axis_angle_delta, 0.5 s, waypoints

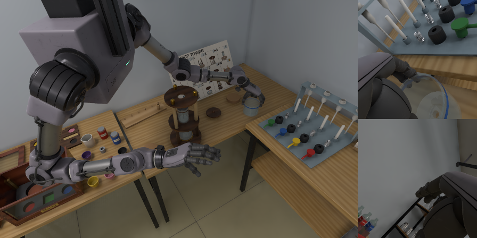R 399 -185 339, 87 -8 -49, 50 20 84, 96, tips 15 -12 123, 26 105 124, 5 106 125, -16 106 122, -40 102 103. L 592 446 84, 0 0 -100, -100 0 0, 85, tips 14 3 124, 25 -96 125, 5 -97 125, -11 -40 58, -27 -38 53. Base. Camera 449 -581 925, -22 69 -69, 97 21 -10

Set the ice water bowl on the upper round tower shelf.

right position: 0.0 0.0 0.0
left position: -4.0 -1.9 10.6; rotation: -0.02 -0.02 -1.00 6.4; gripper: 7.0; thumb: 0.3 -3.2 0.0; index: -0.1 1.8 0.1; middle: 0.0 1.7 -0.1; ring: 0.0 -0.1 -0.2; little: 0.0 -0.1 -0.1
base: 0.0 0.0 0.0
